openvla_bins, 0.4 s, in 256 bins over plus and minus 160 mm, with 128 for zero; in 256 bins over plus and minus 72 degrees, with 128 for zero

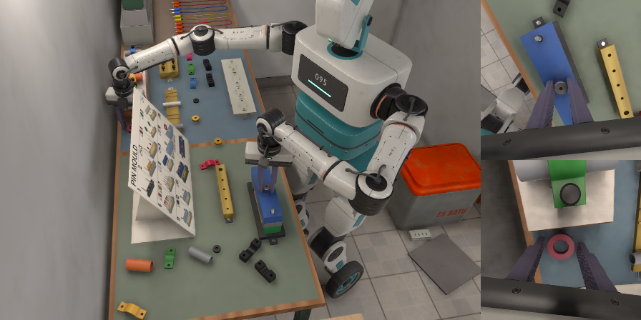R -407 -127 1625, 0 69 73, 100 7 -7, 58. L 79 81 1291, 0 69 73, -100 -7 6, 23. Base. Camera 1110, 0 -69 -73

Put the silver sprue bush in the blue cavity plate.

128 128 128 128 128 128 36 128 126 126 128 128 128 75 128 128 128
